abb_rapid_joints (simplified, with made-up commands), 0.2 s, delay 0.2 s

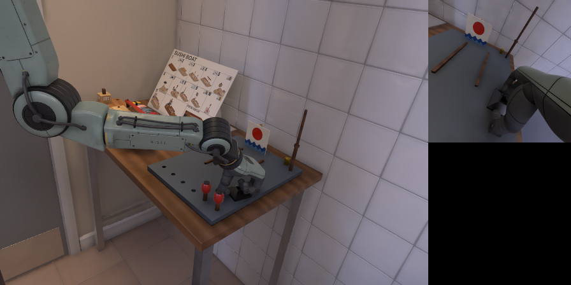R joints 16 5 83 24 -57 -27, 597 -53 860, 0 14 -99, 99 11 1, 33, tips 21 20 132, 21 93 133, 8 52 90, -14 48 80. Torso joints 820. Base. Camera 230 -644 1372, 38 80 -46, 92 -37 10
MoveAbsJ [16.3,5.3,82.7,23.5,-56.7,-27.4], v10, fine, tool0;
g_MoveTo 33.2;
Set_thumb [21.4,20.2,132.1];
Set_index [21.0,92.6,133.2];
Set_middle [8.2,52.4,89.6];
Set_ring [-13.9,48.1,79.5];
Set_torso [819.8];
Set_base [0.0,0.0,0.0];

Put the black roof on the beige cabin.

MoveAbsJ [16.3,5.3,82.4,23.5,-56.6,-27.4], v10, fine, tool0;
g_MoveTo 17.3;
Set_thumb [21.4,25.4,130.9];
Set_index [22.0,87.6,132.2];
Set_middle [8.2,52.5,83.9];
Set_ring [-12.9,48.2,74.2];
Set_base [0.1,0.0,0.0];
